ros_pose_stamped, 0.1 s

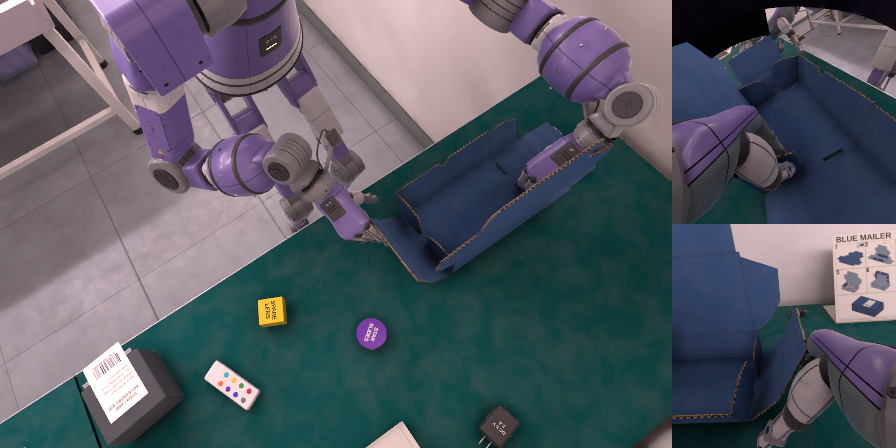R 430 -43 64, 26 56 -79, 94 -34 7, 62, tips 15 -7 124, 15 96 126, 6 43 74, -10 40 66. L 543 239 41, -11 0 -99, 6 100 -1, 0, tips 18 -42 122, 17 -53 123, 6 -45 63, -10 -43 56. Base. Camera 674 -244 830, -36 16 -92, 61 79 -10
right_pose: {position: {x: 0.4295, y: -0.0434, z: 0.0636}, orientation: {x: -0.768, y: -0.551, z: -0.285, w: 0.159}}
right_gripper: {position: 0.0618}
right_thumb: {thumb_x: 0.0147, thumb_y: -0.0071, thumb_z: 0.1241}
right_index: {index_x: 0.0151, index_y: 0.0958, index_z: 0.1262}
right_middle: {middle_x: 0.0062, middle_y: 0.0435, middle_z: 0.0743}
right_ring: {ring_x: -0.0099, ring_y: 0.0401, ring_z: 0.0663}
left_pose: {position: {x: 0.5426, y: 0.2392, z: 0.0415}, orientation: {x: -0.031, y: -0.998, z: 0.001, w: 0.055}}
left_gripper: {position: 0.0000}
left_thumb: {thumb_x: 0.0178, thumb_y: -0.0425, thumb_z: 0.1220}
left_index: {index_x: 0.0166, index_y: -0.0534, index_z: 0.1235}
left_middle: {middle_x: 0.0065, middle_y: -0.0452, middle_z: 0.0626}
left_ring: {ring_x: -0.0099, ring_y: -0.0431, ring_z: 0.0556}
base: {forward: 0.0000, left: 0.0000, turn_left: 0.000}

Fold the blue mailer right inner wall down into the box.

right_pose: {position: {x: 0.4289, y: -0.0163, z: 0.0728}, orientation: {x: -0.802, y: -0.521, z: -0.287, w: 0.045}}
right_gripper: {position: 0.0611}
right_index: {index_x: 0.0157, index_y: 0.0941, index_z: 0.1267}
right_middle: {middle_x: 0.0062, middle_y: 0.0428, middle_z: 0.0744}
right_ring: {ring_x: -0.0099, ring_y: 0.0405, ring_z: 0.0661}
left_pose: {position: {x: 0.5419, y: 0.2409, z: 0.0276}, orientation: {x: -0.031, y: -0.998, z: -0.003, w: 0.060}}
left_thumb: {thumb_x: 0.0199, thumb_y: -0.0713, thumb_z: 0.1062}
left_index: {index_x: 0.0231, index_y: -0.0245, index_z: 0.1066}
left_middle: {middle_x: 0.0064, middle_y: -0.0446, middle_z: 0.0634}
left_ring: {ring_x: -0.0099, ring_y: -0.0432, ring_z: 0.0556}
base: {forward: 0.0001, left: 0.0000, turn_left: 0.000}
